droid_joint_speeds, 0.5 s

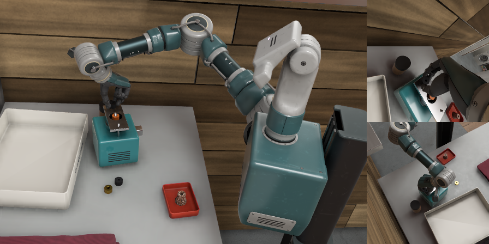R joints 114 41 -121 82 -85 112 -26, 542 -307 170, 0 2 -100, -52 -85 -1, 17, tips 14 26 124, 24 59 125, 6 58 124, -10 42 57, -22 42 51. Torso joints 624. Base. Camera 183 780 953, 9 -80 -59, -98 -19 11

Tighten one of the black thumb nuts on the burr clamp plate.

[-0.04, -0.16, -0.31, -0.79, 1.18, 0.02, 1.45, 0.98, 0.000, 0.000, 0.000, 0.000, 0.000, 0.000, 0.000, 0.000, 0.000, 0.000, 0.000, 0.000, 0.000, 0.000, 0.000, -0.004, 0.000, 0.000, 0.000]
